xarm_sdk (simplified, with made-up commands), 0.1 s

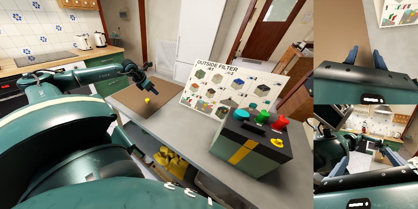R 332 -126 423, -36 93 -7, 86 36 36, 110. L 436 474 126, 62 -8 -78, -20 -98 -6, 46. Base. Head 48 39. Camera 87 64 455, 52 58 -63, 74 -67 0
right.set_servo_cartesian([331.7, -125.8, 423.1, 100.9, -68.3, -169.2])
right.set_gripper_position(850)
left.set_servo_cartesian([436.4, 474.2, 125.7, -175.9, -38.1, -13.8])
left.set_gripper_position(353)
base.move(0.0, 0.0, 0.0)
head.move(47.9, 39.0)

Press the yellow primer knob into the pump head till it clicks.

right.set_servo_cartesian([331.7, -125.7, 423.1, 100.9, -68.3, -169.2])
left.set_servo_cartesian([429.4, 510.9, 98.6, -178.9, -39.0, -4.9])
base.move(0.0, 0.1, 0.0)
